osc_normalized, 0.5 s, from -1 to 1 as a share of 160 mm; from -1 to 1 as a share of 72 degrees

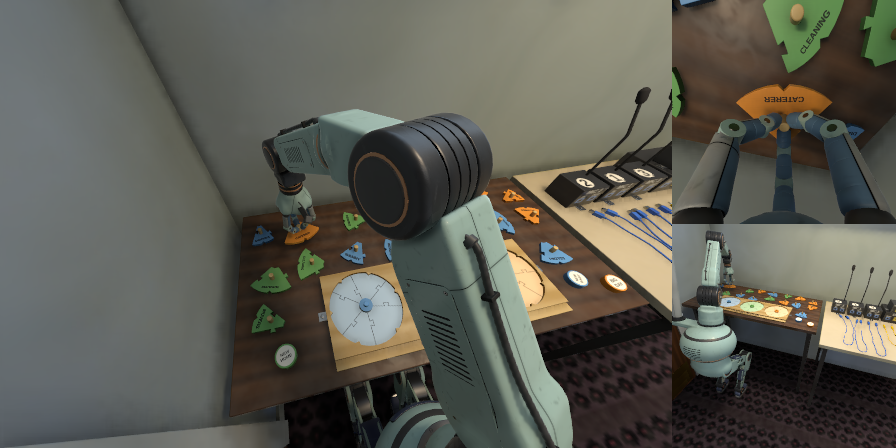R 518 208 844, 1 0 -100, 21 98 1, 7, tips 0 -11 146, 10 6 146, -10 6 146. Base. Head -13 50. Camera 65 193 1367, 63 -14 -76, -22 -98 0

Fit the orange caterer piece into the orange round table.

[-0.241, -0.506, 0.096, 0.003, 0.001, -0.288, 1.00, 0.000, 0.000, 0.000, 0.000, 0.000, 0.000, 0.000, 0.000, 0.000, 0.000, 0.000, 0.000, 0.000, 0.000]
